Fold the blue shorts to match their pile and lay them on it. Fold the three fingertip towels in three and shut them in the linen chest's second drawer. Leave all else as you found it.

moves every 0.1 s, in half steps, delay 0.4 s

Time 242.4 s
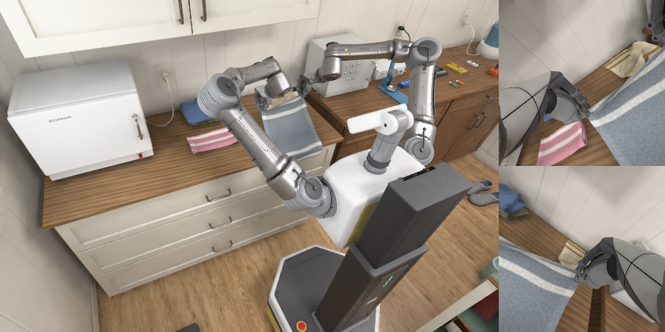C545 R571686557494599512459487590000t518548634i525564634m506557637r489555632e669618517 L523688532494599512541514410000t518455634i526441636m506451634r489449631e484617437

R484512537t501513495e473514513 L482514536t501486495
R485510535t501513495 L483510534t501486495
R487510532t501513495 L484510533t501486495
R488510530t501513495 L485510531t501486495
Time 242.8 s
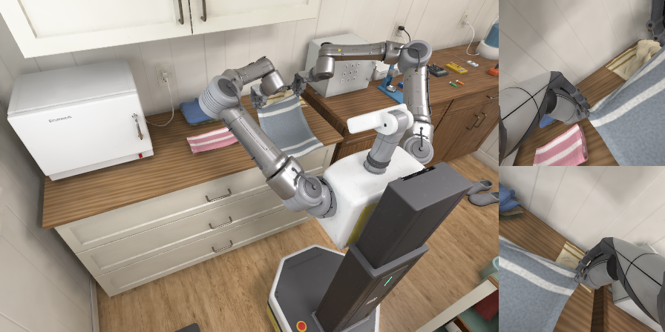C545 R566690567494599512459487590000t518548634i525564634m506557637r489555632e663623522 L519692543494599512542514410000t518455634i526441636m506451634r489449631e484623444

R486508529t501513495 L486510529t501486495
R491506518t501513495 L491504518t501486495
Rt501513495 Lt501486495
Rt501513495 Lt501486494i497512496
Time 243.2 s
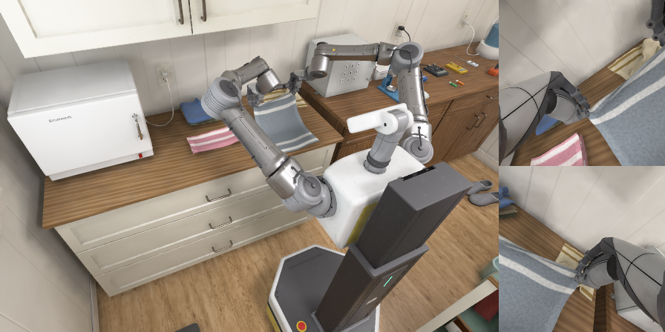C545 R563693575494599512459487590000t518548634i525564634m506557637r489555632e658626524 L515695551494599512542514410000t518455634i526441636m506451634r489449631e485627449

Rt501513495 Lt501486494
Rt501513495 Lt501486495
Rt501513495 Lt501486495
Rt501513495 L500500500t501486495
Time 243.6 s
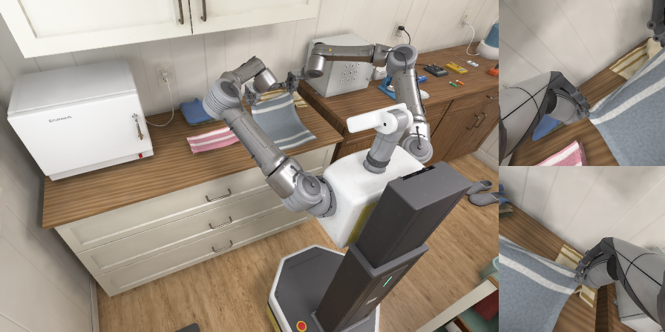C545 R561694579494599512459486590000t518548634i525564634m506557637r489555632e657627525 L513696555494599513541514410000t518455634i526441636m506451634r489449631e485628450

R498498499t501513495 L498500499t501486495
Rt501513495 Lt501486495
Rt501513495 Lt501486495
Rt501513495 Lt501486495
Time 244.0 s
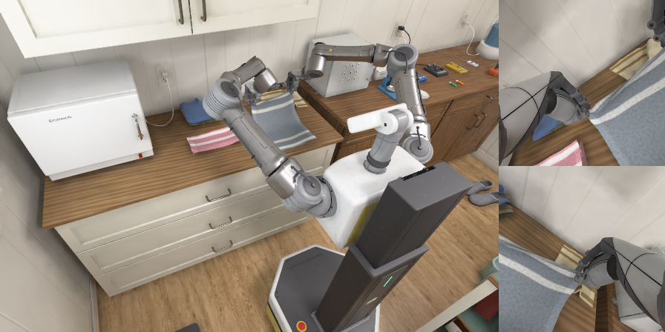C545 R561694579494599512459486590000t518548634i525564634m506557637r489555632e657627525 L513696554494599513541514410000t518455634i526441637m506451634r489449631e485628450

Rt501513495 Lt501486494
R501500498t501513495 L501500498t501486494
R503510499t501513495 L501510498t501486495e505504508
R506520499503500499500t501513495 L503522499t501486495e505508510
R506526499t501513495 L503528499502500501500t501486495
R504528500503500502500t501513495 L501530498503500502500t501486495
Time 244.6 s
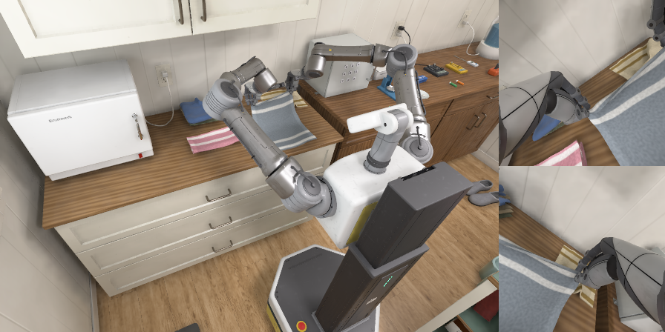C545 R561694579494599512459486590000t518548634i525564634m506557637r489555632e657627525 L513697554494599513541514410000t518454634i526441637m506451634r489449631e485628450

R504528498t501513495 L502528497t501486495
R504526493503500502500t501513495 L502526497504500500500t501486495
R505524489507500504500t501513495 L505524492508500503500t501486495
R509524482510500504500t501513495 L508524484511500505500t501486495
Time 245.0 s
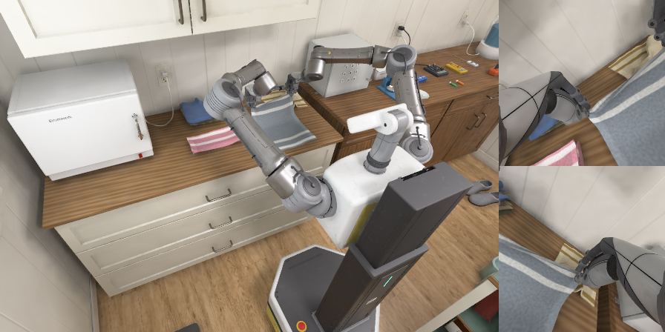C545 R562698579494599514459485590000t518548634i525564634m506557637r489555632e657629526 L513701555494599513542515410000t518454634i526441637m506451634r489449631e486629452

R513524473511500505500t501513495 L509522475510500506500t501486495
R514522466513500506500t501513495 L513520468510500506500t501486495
R515520465511500505500t501513495 L516516467513500506500t501486495
R517518466510500504500t501513495e503500499 L514514466511500505500t501486495
